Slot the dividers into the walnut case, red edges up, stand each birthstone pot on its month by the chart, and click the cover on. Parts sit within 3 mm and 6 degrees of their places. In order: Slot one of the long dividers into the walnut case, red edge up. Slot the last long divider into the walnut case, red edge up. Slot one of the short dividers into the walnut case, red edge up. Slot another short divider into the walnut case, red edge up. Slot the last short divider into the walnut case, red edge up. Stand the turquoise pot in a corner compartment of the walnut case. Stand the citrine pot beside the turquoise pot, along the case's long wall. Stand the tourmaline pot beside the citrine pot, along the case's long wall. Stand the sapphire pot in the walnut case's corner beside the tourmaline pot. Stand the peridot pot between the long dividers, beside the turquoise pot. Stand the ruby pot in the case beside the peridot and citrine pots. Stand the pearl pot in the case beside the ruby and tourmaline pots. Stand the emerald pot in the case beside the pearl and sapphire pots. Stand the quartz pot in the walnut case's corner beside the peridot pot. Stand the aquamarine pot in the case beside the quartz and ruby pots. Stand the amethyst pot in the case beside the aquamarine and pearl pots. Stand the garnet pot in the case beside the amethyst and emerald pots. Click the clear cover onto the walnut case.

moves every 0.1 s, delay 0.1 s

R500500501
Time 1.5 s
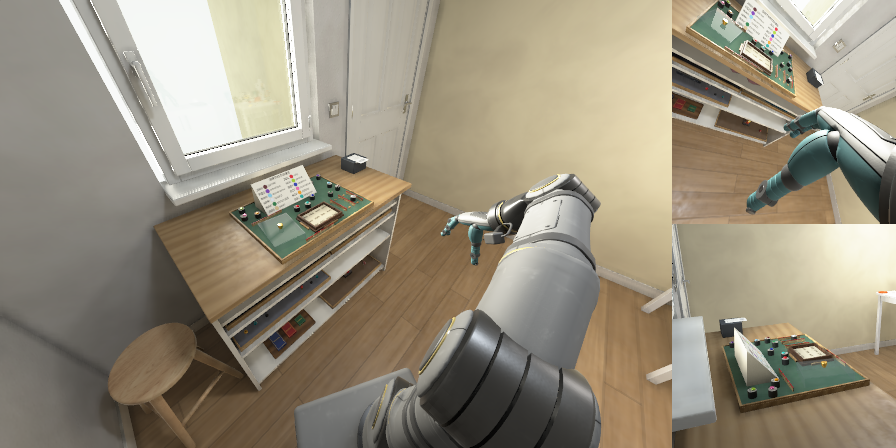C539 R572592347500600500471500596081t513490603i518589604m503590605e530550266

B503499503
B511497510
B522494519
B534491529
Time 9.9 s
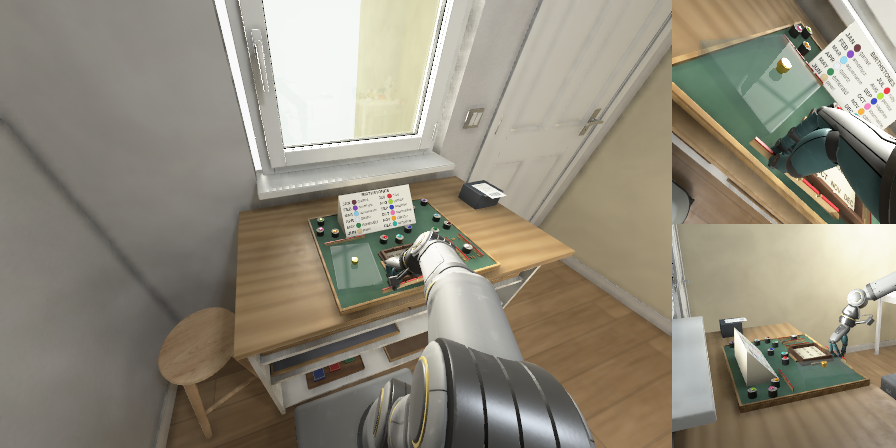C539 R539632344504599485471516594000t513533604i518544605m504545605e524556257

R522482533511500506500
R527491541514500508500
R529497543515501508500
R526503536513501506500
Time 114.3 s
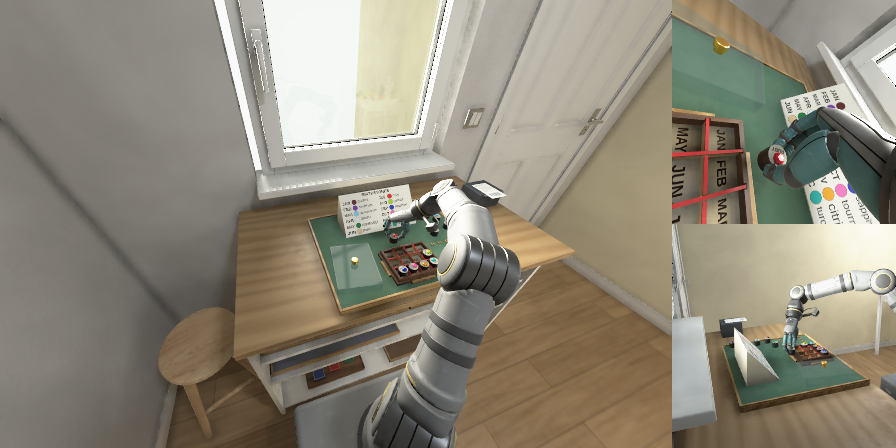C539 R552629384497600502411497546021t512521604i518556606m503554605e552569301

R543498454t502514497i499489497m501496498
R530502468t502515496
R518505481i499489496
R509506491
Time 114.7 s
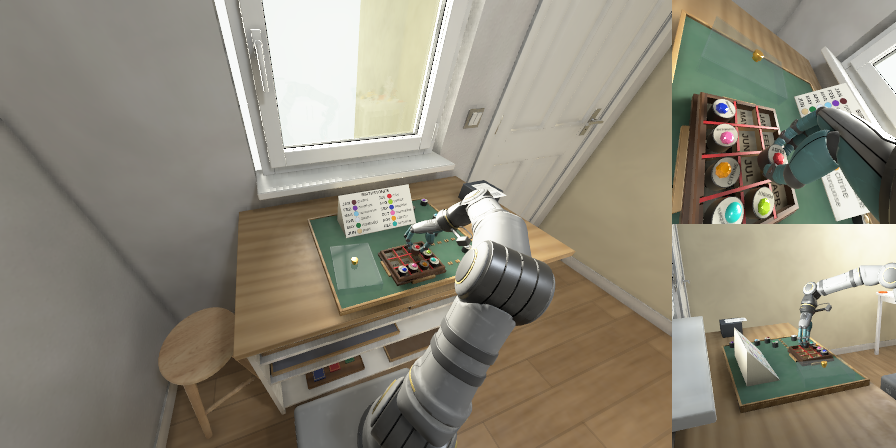C539 R562628372497600502411497546021t513521604i518555606m504554605e553566295

hold
hold
R500500500
hold
hold
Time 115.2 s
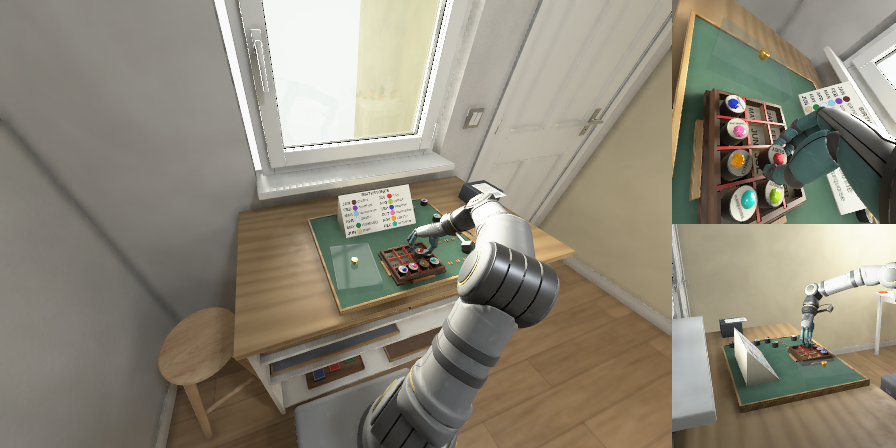C539 R564630371497600501411497546021t513521604i518555605m504554605e553566294

R499501501
R498503501
R498506501
R499508500
R499509500
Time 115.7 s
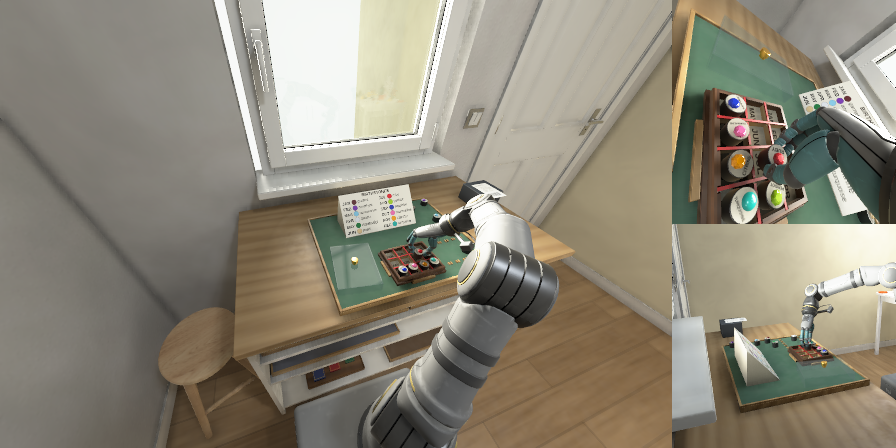C539 R563631371497600501411497546021t513521604i518555605m504554605e554566294

R500509500
hold
R500504500t501512497i500492498m500497499
Rt500504500i500497500m500499500
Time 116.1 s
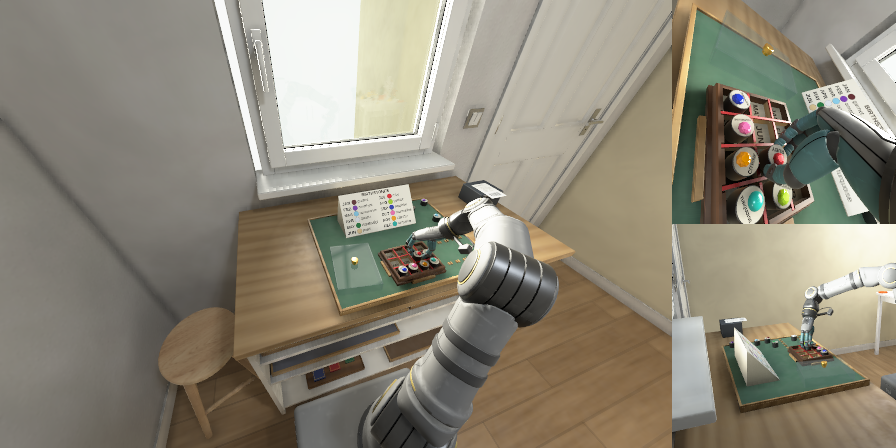C539 R563633371497600501411497546021t513521604i518555605m504554605e554566294

Rt500499500i500501500m500501500
Rt500499500m500501500
R500500501t500498500i500502500m500502500
Rt500497500i500502500m500502500
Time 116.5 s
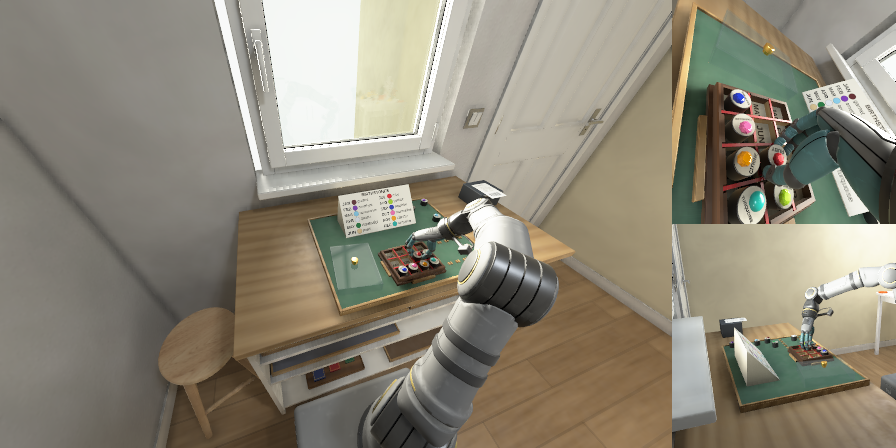C539 R563634371497600501411497546025t512519604i518557606m504556605e554566294

Rt500496500i500504500m500504500
Rt501495500
R500500500i500502500
Rt501495500
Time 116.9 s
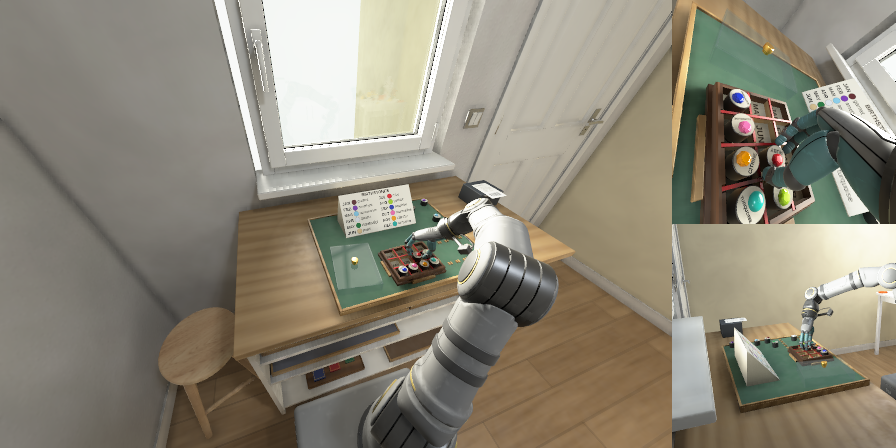C539 R563634371497600501411497546031t513516604i518561606m504560605e554567294

Rt500497500
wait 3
Rt500500499
R500498500t500501500
R500494500
R500486500t500502501m500501500
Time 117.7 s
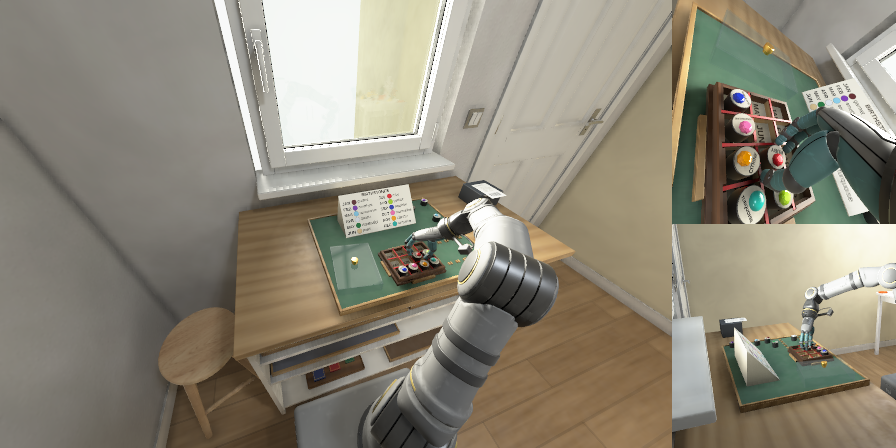C539 R563634371497600501411497546033t513514604i518561606m504560605e554566294

R500477500m500502500
R499473500t500502500
R500475501
R500482501
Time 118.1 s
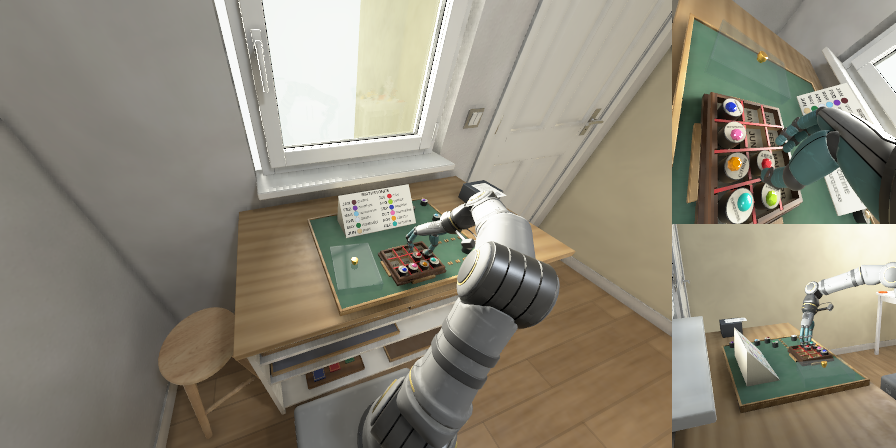C539 R563627371497600501411497546032t513516605i518561606m504562605e553566294

hold
hold
hold
hold
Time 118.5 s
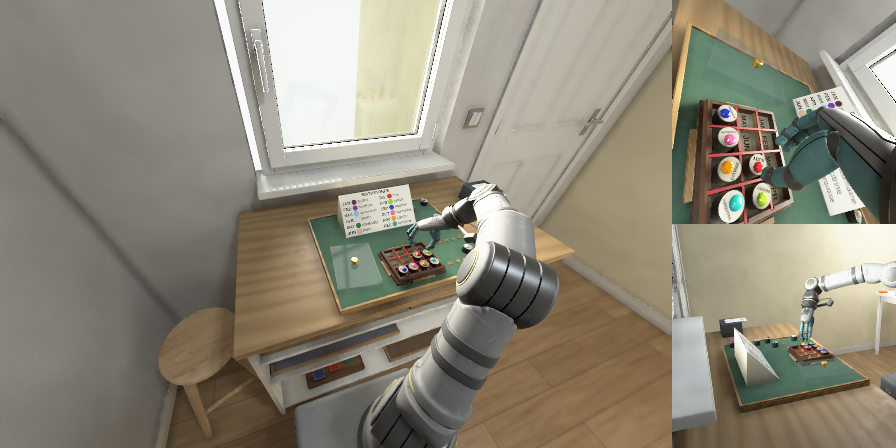C539 R563624371497600501411497546032t513517604i518561606m504562605e552565293

hold
B500495500
B500486500
B500475500
B501466501
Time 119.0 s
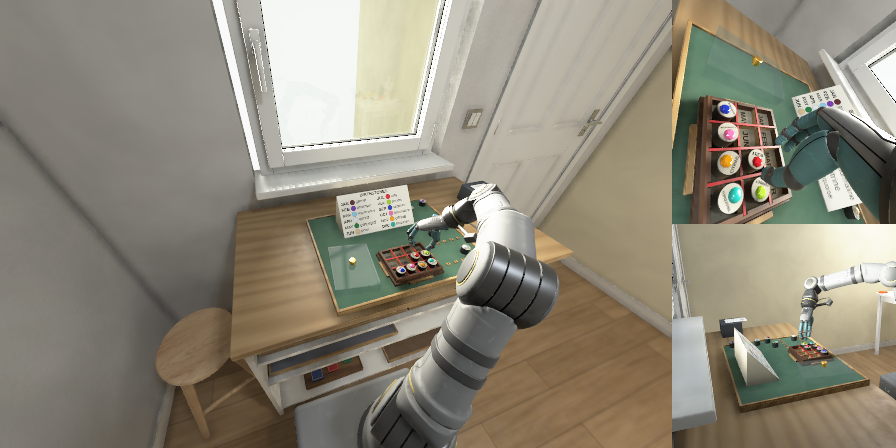C538 R569618374497600501411497546032t513517604i518561606m504562605e559560296

B501457501
B501449501
B501442501
B501436501
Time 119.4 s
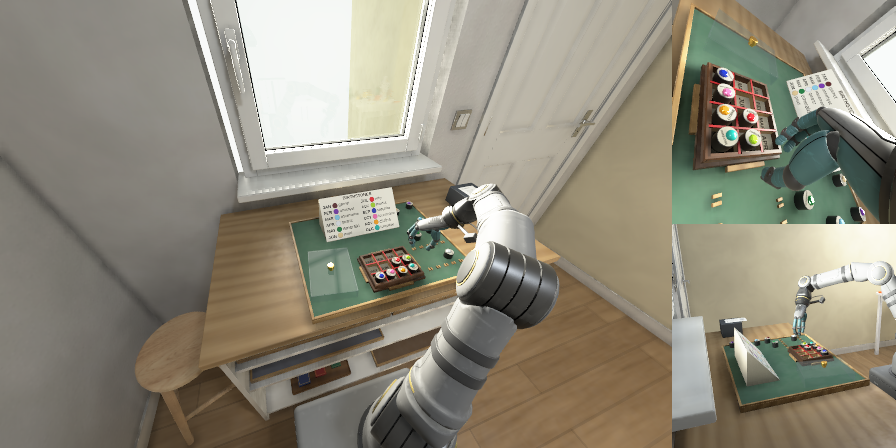C538 R563612375497600501411497545032t513517604i518561606m504562605e550554296

B501432501
R500500500 B501429501
B501428501
B501428501
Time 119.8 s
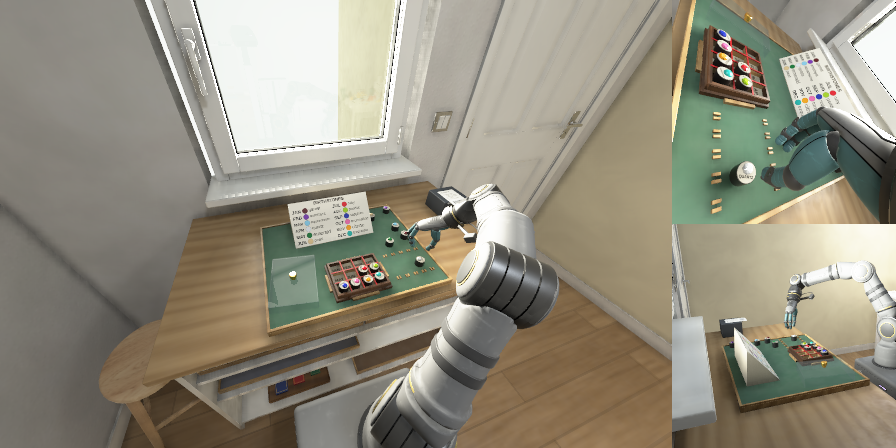C538 R570617375497600501411497545032t513517604i518561606m504562605e560559297

B501430501
B501434501
B501439501
B501444500
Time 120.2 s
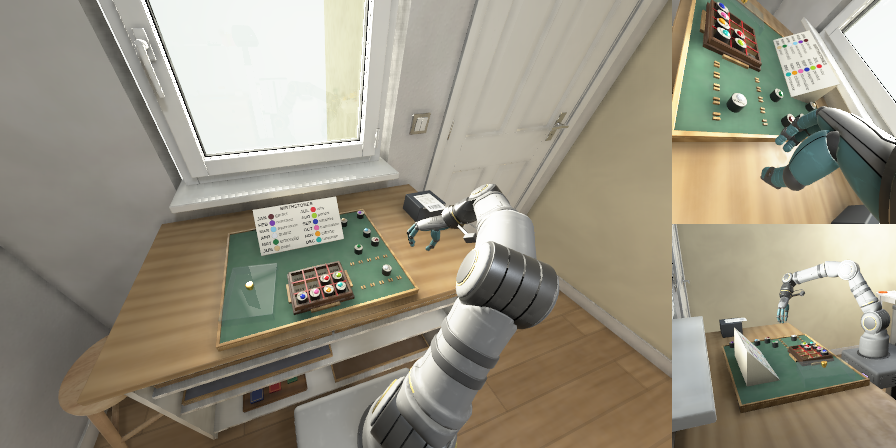C539 R570618374497600501411497546032t513517604i518561606m504562605e559560296

B501451500
B501460501
B500470501
B500480500
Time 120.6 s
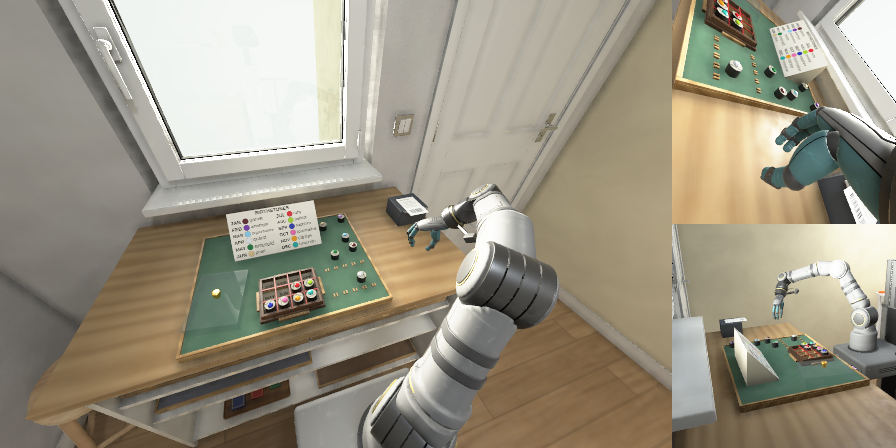C539 R566617372497600501411497546032t513517604i518561606m504562605e553558293

B500490500
hold
hold
hold
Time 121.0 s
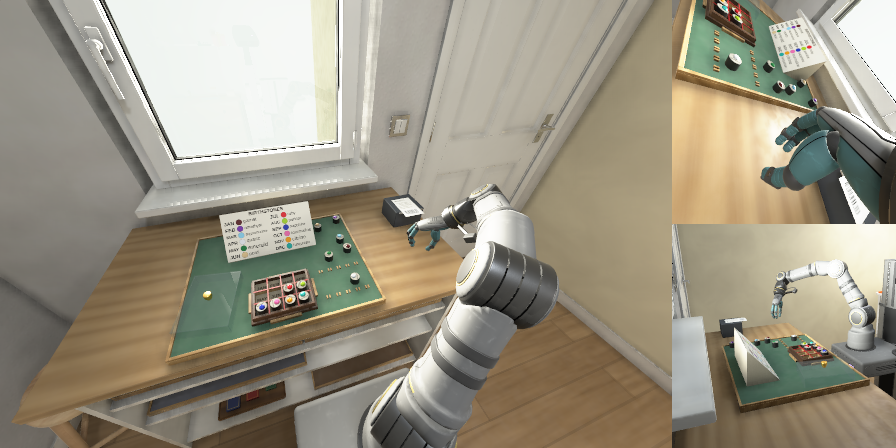C539 R564620371497600501411497545032t513517604i518561606m504562605e554562293

hold
R494500504500501500500t500499500i500501500m500501500
R485500508499503500500t500498500i500503500m500502500
R468500516498506501500m500502500
R452500524498509501500t500498500
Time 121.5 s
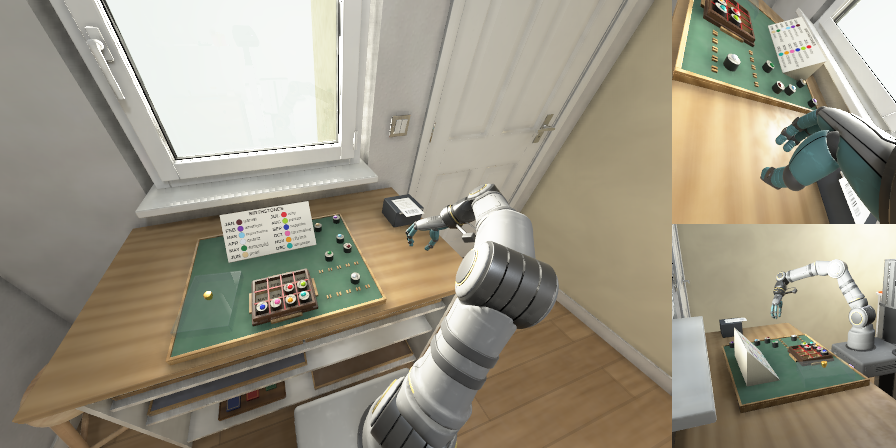C539 R562620372497600501412497547034t513516604i518563606m504563605e553561294

R436499532497512502500
R425499538497515502500
R418499541496516503500
R415500543497516503500
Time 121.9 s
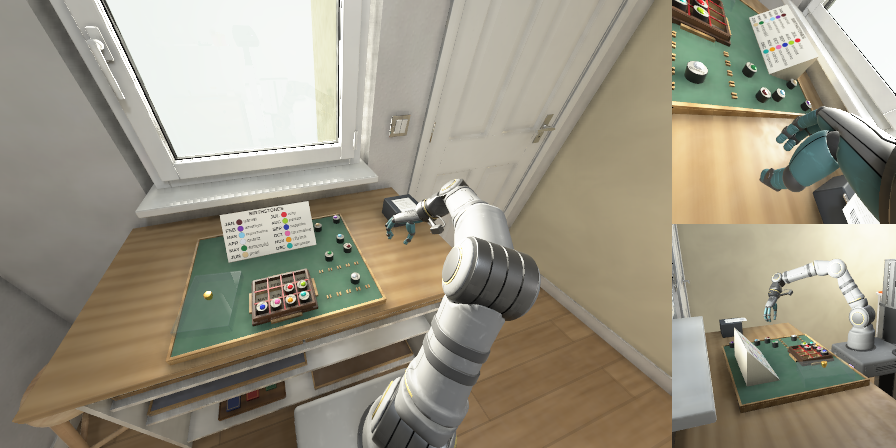C539 R543620382496600498418498558037t513515604i518564606m503564605e547561297

R413501543497517504500
R413503543497517504500
R413507543497517504500
R414512543498517504500
